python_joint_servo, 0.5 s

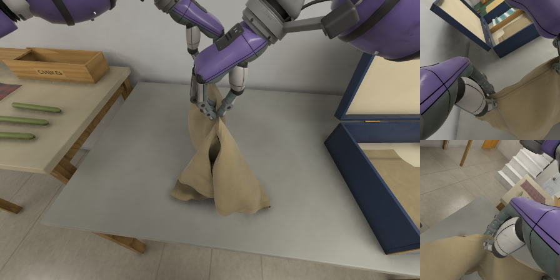R joints 122 39 -77 109 115 -71 -29, 420 -15 305, 0 0 -100, -15 99 0, 0, tips 16 43 122, 21 57 124, 4 57 123, -12 55 122. L joints 129 27 -88 75 118 -68 -35, 568 9 311, 0 0 -100, -15 99 0, 0, tips 16 -42 123, 22 -57 125, 4 -56 125, -13 -51 122. Torso joints 403. Base. Head 0 50. Camera 173 0 518, 64 0 -77, 0 -100 0
right.servo_j([2.129, 0.688, -1.336, 1.897, 2.006, -1.240, -0.500])
right.gripper.move(0.000)
right.move_thumb(0.016, 0.043, 0.122)
right.move_index(0.021, 0.057, 0.124)
right.move_middle(0.004, 0.057, 0.123)
right.move_ring(-0.012, 0.055, 0.122)
left.servo_j([2.245, 0.470, -1.529, 1.304, 2.052, -1.191, -0.615])
left.gripper.move(0.000)
left.move_thumb(0.016, -0.042, 0.123)
left.move_index(0.022, -0.057, 0.125)
left.move_middle(0.004, -0.056, 0.125)
left.move_ring(-0.013, -0.051, 0.122)
torso.move(0.403)
base.move(0.000, 0.000, 0.000)
head.move(0.000, 0.872)

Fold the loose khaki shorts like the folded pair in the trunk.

right.servo_j([2.232, 0.695, -1.287, 1.862, 2.110, -1.326, -0.479])
right.move_thumb(0.017, 0.048, 0.120)
right.move_index(0.020, 0.052, 0.122)
right.move_middle(0.004, 0.057, 0.124)
right.move_ring(-0.013, 0.056, 0.122)
left.servo_j([2.340, 0.428, -1.522, 1.259, 2.107, -1.252, -0.580])
left.move_thumb(0.016, -0.051, 0.120)
left.move_index(0.021, -0.048, 0.122)
left.move_middle(0.005, -0.053, 0.123)
head.move(0.001, 0.871)
